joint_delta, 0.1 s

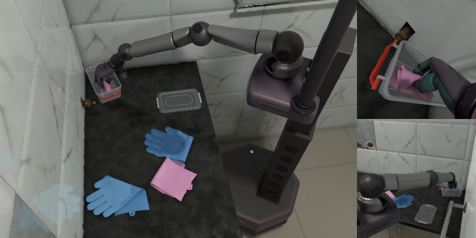R joints 2 100 61 23 -55 28 -29, 829 155 897, 15 -8 -99, 79 60 7, 5, tips 12 37 124, 25 55 124, 5 59 126, -13 52 122, -28 85 110. Torso joints 869. Camera 26 1039 2129, 25 -54 -80, -91 -41 -1

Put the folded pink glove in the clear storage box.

R496502503491502504495495t508536482i495484493m500486493r500499499l501500500
